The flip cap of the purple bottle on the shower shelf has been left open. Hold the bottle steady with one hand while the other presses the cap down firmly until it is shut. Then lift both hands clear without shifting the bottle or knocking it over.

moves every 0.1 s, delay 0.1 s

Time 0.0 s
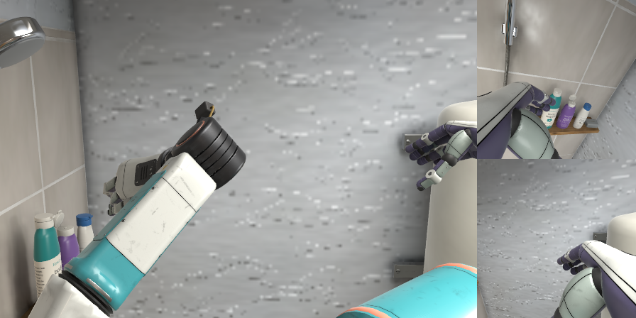C512 R577546434433567532519473595093t515490622i521603619m504605623r487605619l472601598e663579404 L465556433497557582600502502093t515510622i521397619m504395623r487394619l472399598e452583345

hold
Rt507504501i500503499m500501500
Rt534523501i501509496m500510498r500504498
Rt556553489i503523487m500522492r498514493l497504497
Rt552579469i505530479m500531485r497523486l494509493
Rt517588454i504526478m501530481r496529478l491515487
Rt486568460i503515485m501520485r497520483l491515485
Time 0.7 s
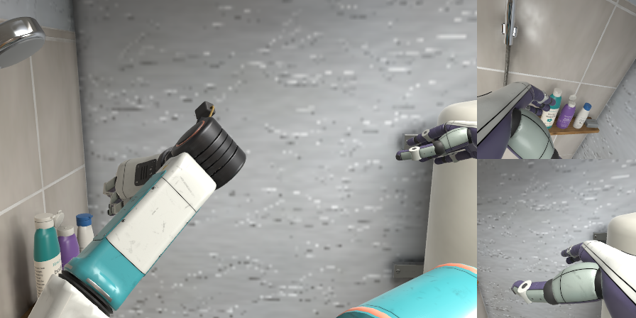C512 R577546434433567532519473595074t571536614i524625608m504626616r486618613l469606596e663579404 L465556433497557582600502502093t515510622i521397619m504395623r487394619l472399598e452583345

Rt480534480i501503497m500511491r498511490l495506493
Rt487509497i499495506m500504497r499505494l498502498
Rt495492508i493474521m499481514r500494505l500498502
Rt491478513i491444527m499434521r502456522l501485511
Rt480465510i493426519m501404500r506411509l509444516
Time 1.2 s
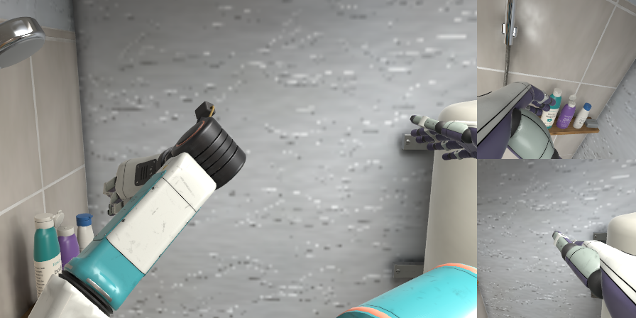C512 R577546434433567532519473595023t560599578i524631603m504643604r483639596l461617585e663579404 L465556433497557582600502502093t515510622i521397619m504395623r487394619l472399598e452583345

Rt469457499i497440506m503413472r508405479l516423496
Rt473466493i500468498m499451466l517433475
Rt481477493m499483482
Rt492491497i500497499m501495492r501495491
Rt496497497m501498495r500497493l502498493
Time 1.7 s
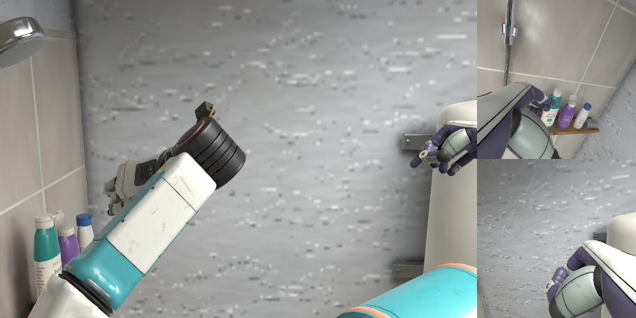C512 R577546434433567532519473595000t526549583i517556621m505538591r491534586l479534577e663579404 L465556433497557582600502502093t515510622i521397619m504395623r487394619l472399598e452583345

Rt498498498i500495498r500498493 L496504503502501502500t500496500i500503501m500504500r500504500l500502501
L489511509504502504500t500495500i500504501m500505500r500505500l500503502
Ri501496499 L481520516507503507500i500504501m500505500r500505500
Ri500497499 L474527523511503510500t500495500m500505500r500504500
L474530527513502511500m500504500r500504500l500503501
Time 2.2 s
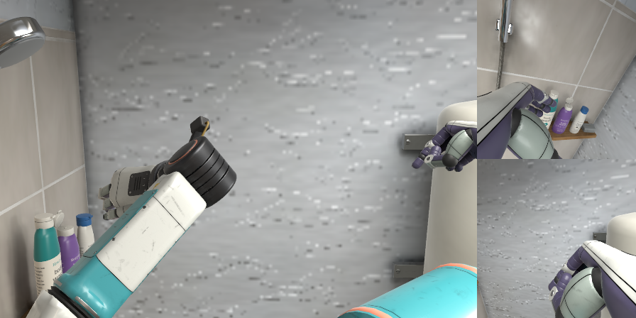C512 R578546434433567532519473595000t522545580i518550619m506537587r491532578l481532570e663580404 L460561437496551586600509500091t515505622i521400620m504400623r487399620l472401600e446590346

Ri500501500 L477530528513501510500l500503501
L482528528513499510500i500501501
L486527527512496509500t500499500i500504501l500499500
L488525526512494507500i500503501l500500501
L489524526513492506500
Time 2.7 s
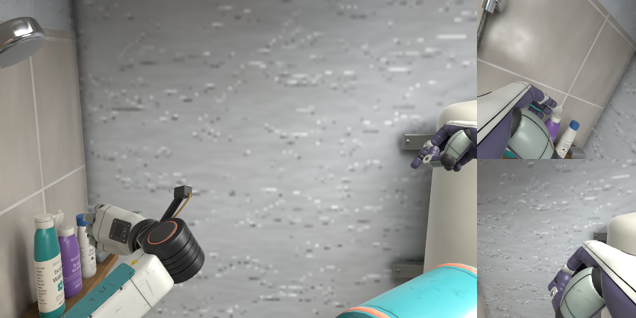C512 R577546434433567532518473595000t522545580i518549619m506537587r491532578l481532570e663580404 L448576452488528595596527504084t515502622i521402621m504403623r488403620l472404601e430616360

L491523525512490505500
L493521523511488504500
R495501502501499499500 L496517520510488503500
R487503505502496497500 L496514516509489501500e498553560
R476505509503494495500 L494513513507489500500e505562563
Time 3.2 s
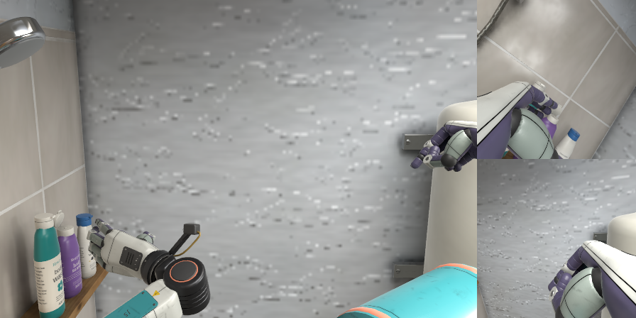C512 R576546434433567532518473595000t522545580i518550619m506537587r491532578l481532570e662579404 L444587466469505595590533528083t515501622i521404621m504403623r488403620l472404602e427626377

R466507512505491493500 L495512512507489499500e513550555
R462508512506490493500 L497510511507489499500e515533543
R462508512506490493500 L499509510506488498500
R463508512505489493500 L499508510506486498500e521527541
R462508513505489493500 L498509511507485497500e529534545
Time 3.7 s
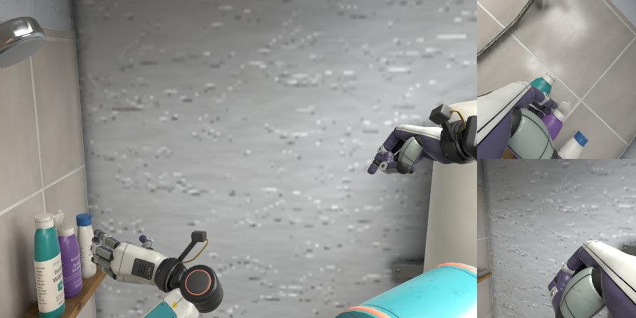C512 R559550441437573527498463593000t522545580i518550619m506537587r491532578l481532570e653578412 L441594472449495586583526550083t515501622i521404621m504403623r488403620l472404602e433650404

R461509514506490493500 L498510512506484496500e533534543
R461509513506490493500 L498509510505483496500e534527538
R462509511506489493500 L498508507505483496500e534521534
R462509511506489494500 L498507506505483495500e533516530
R462509511506489494500 L497507506505483495500e532510528
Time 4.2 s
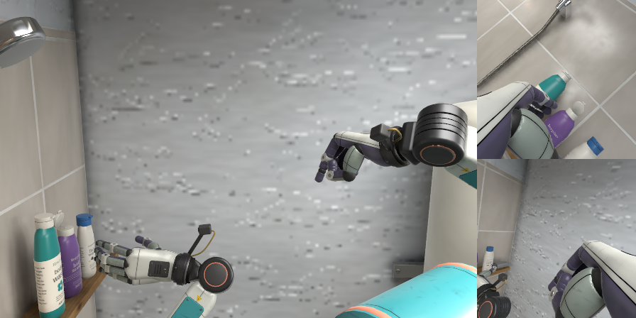C512 R537555448443579523474456586000t522545580i518550619m506537587r491532578l481532570e639577422 L439599477425492566565514575083t515501622i521404621m504403623r488403620l472404602e450666426

R462510512506490493500 L497506506504483495500e531506525
R462510512506490493500 L497506506503483495500e531503524
R461509511506490494500 L496505504503483494500e530500522
R462510511507490495500 L496505504502483494500e529497521
R462510511507490495500 L497505504502484494500e529494520
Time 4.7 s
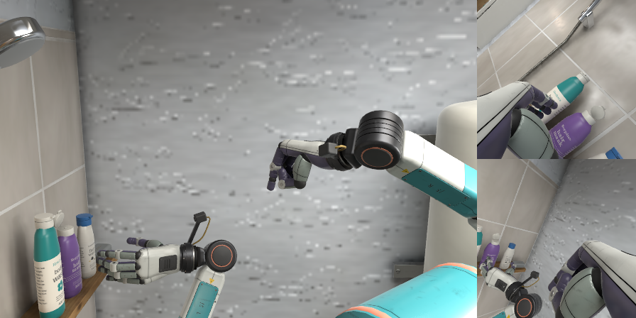C512 R516561455450584521451453573000t522545580i518550619m506537587r491532578l481532570e622578430 L437603479407497537537503593083t515501622i521404621m504403623r488403620l472404602e468669440

R462510512507490494500 L497505503502484493500e529492519
R462510511508490494500 L495504503502484493500e529488519
R467509509507492495500e472503502 L495503502501486494500e525488516
R475506507505494497500e481498497 L497502501500489495500e519489511
R486503503504497499500e491496496 L499501500500494497500
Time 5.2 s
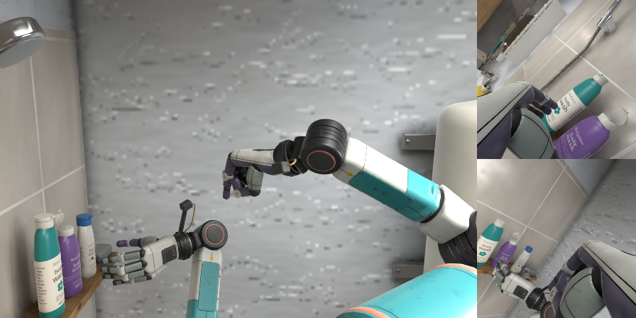C512 R496567462456587523433451556000t522545580i518550619m506537587r491532578l481532570e604581433 L434606481401509508508497600083t515501622i521404621m504403623r488403620l472404602e483664450

R496501500502499500500
hold
L500500499500500500500
hold
hold
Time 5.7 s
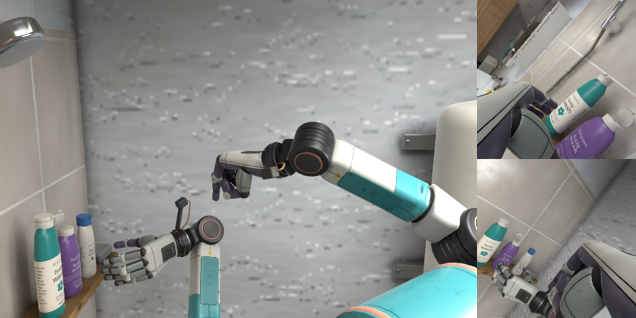C512 R492568463456586525431450552000t522545580i518550619m506537587r491532578l481532570e602580432 L434606481401511502502497600083t515501622i521404621m504403623r488403620l472404602e486662452

hold
R501498498 L501499499
hold
L500499499
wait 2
L490500498500501500500t500498500m500502500r500502500l500502501e503503500
L478502498500502500500t500499500m500501500r500503500e505504501
